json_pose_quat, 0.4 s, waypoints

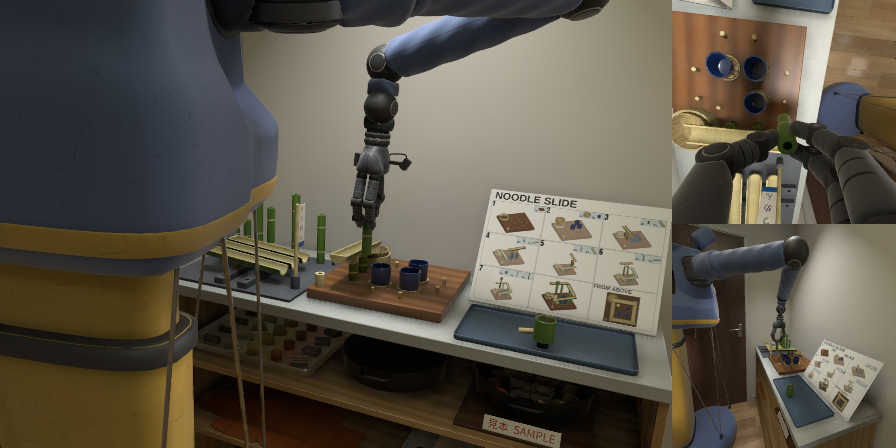R 594 -267 1013, -4 5 -100, -99 16 5, 9, tips 0 -17 176, 15 16 177, -15 15 177. Base. Camera -751 -499 1341, 94 22 -24, 23 -97 3
{"arm": {"position": [0.594, -0.267, 1.013], "rotation": [0.003, -0.649, 0.760, 0.033], "gripper": 0.009, "thumb": [0.000, -0.017, 0.176], "index": [0.015, 0.016, 0.177], "middle": [-0.015, 0.015, 0.177]}, "base": [0.000, 0.000, 0.000]}

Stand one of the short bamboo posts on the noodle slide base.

{"arm": {"position": [0.588, -0.273, 0.956], "rotation": [0.000, -0.646, 0.762, 0.034], "gripper": 0.000, "thumb": [0.000, 0.000, 0.168], "index": [0.015, 0.004, 0.172], "middle": [-0.015, 0.000, 0.170]}}
